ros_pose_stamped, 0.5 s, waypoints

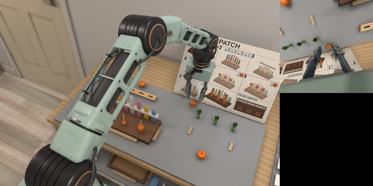R 647 -110 100, -2 0 -100, 1 100 0, 42. Base. Camera -93 -262 912, 59 33 -73, 46 -89 -3
pose: {position: {x: 0.6466, y: -0.1102, z: 0.1004}, orientation: {x: -0.003, y: -1.000, z: 0.000, w: 0.009}}
gripper: {position: 0.0421}
base: {forward: 0.0000, left: 0.0000, turn_left: 0.000}

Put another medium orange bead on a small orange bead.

pose: {position: {x: 0.6710, y: -0.1071, z: 0.0644}, orientation: {x: -0.003, y: -1.000, z: 0.000, w: 0.002}}
base: {forward: 0.0000, left: 0.0003, turn_left: 0.000}
